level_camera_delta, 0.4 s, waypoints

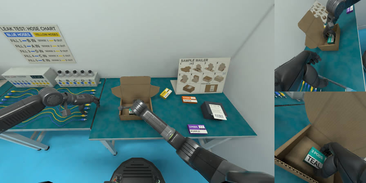R -8 645 395, 1 100 0, -4 0 100, 53, tips 15 13 125, 21 81 125, 4 81 125, -13 81 121, -28 79 109. L -277 522 326, 0 100 1, -74 1 -67, 68, tips 15 -6 125, 21 -88 126, 4 -89 126, -13 -89 122, -28 -91 109. Base. Head 0 47. Camera 676, 0 74 67, 100 0 0

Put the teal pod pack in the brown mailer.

R500510499500500500485t500515498i500493499m500496500r500498500l500500500 L499500500500501500499t500500500i500499500m500500500r500500500l500500500 B500500500
